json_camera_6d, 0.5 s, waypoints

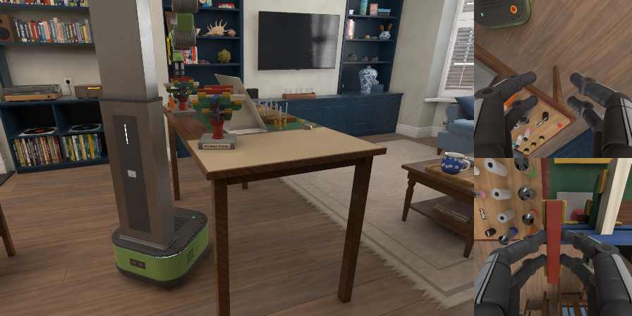R -387 -546 1881, 1 95 33, 36 30 -88, 13, tips 19 -13 146, 18 16 146, -18 14 146, -18 -15 146. L -649 -518 1901, 1 95 33, -86 -16 48, 43, tips 18 29 147, 18 -30 147, -18 -29 147, -18 29 147. Base. Camera 1158, -1 -94 -33
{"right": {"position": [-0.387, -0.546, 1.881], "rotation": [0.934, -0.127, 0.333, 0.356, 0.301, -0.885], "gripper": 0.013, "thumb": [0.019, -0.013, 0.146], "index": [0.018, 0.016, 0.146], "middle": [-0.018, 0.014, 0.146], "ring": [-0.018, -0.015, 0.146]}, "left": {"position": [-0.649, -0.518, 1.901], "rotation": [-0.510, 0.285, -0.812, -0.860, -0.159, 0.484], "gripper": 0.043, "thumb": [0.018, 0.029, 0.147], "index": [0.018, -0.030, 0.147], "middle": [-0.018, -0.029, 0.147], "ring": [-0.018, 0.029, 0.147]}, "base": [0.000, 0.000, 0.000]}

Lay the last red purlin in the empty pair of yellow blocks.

{"right": {"position": [-0.387, -0.545, 1.881], "rotation": [0.935, -0.131, 0.331, 0.355, 0.303, -0.884], "gripper": 0.016, "thumb": [0.019, -0.015, 0.146], "index": [0.018, 0.018, 0.146], "middle": [-0.018, 0.017, 0.146], "ring": [-0.018, -0.016, 0.146]}, "left": {"position": [-0.649, -0.518, 1.901], "rotation": [-0.510, 0.285, -0.812, -0.860, -0.159, 0.484], "gripper": 0.043, "thumb": [0.018, 0.030, 0.147], "index": [0.018, -0.030, 0.147], "middle": [-0.018, -0.029, 0.146], "ring": [-0.018, 0.029, 0.147]}, "base": [0.000, 0.000, 0.000]}
